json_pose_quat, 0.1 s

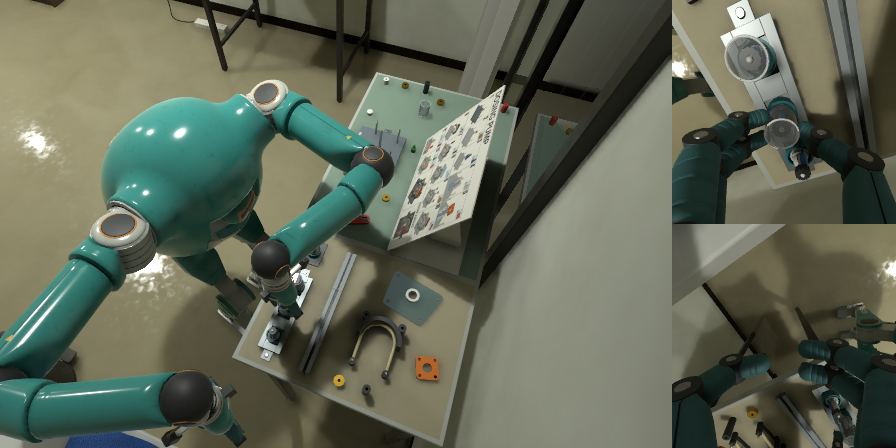R 458 -354 117, 0 0 -100, -98 22 0, 24, tips 0 -21 130, 12 20 131, -12 20 131. L 392 -110 62, 0 -2 -100, 99 -17 1, 25, tips 0 21 146, 12 -21 146, -12 -21 147. Base. Camera 675 -294 965, -30 41 -86, 81 58 0
{"right": {"position": [0.458, -0.354, 0.117], "rotation": [0.001, -0.626, 0.780, 0.000], "gripper": 0.024, "thumb": [0.000, -0.021, 0.130], "index": [0.012, 0.020, 0.131], "middle": [-0.012, 0.020, 0.131]}, "left": {"position": [0.392, -0.110, 0.062], "rotation": [0.007, 0.766, 0.643, -0.003], "gripper": 0.025, "thumb": [0.000, 0.021, 0.146], "index": [0.012, -0.021, 0.146], "middle": [-0.012, -0.021, 0.147]}, "base": [0.000, 0.000, 0.000]}

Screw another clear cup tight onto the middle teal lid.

{"right": {"thumb": [0.000, -0.020, 0.130], "index": [0.012, 0.019, 0.131]}, "left": {"gripper": 0.009, "thumb": [0.000, 0.004, 0.139], "index": [0.012, -0.010, 0.143], "middle": [-0.012, -0.009, 0.143]}}
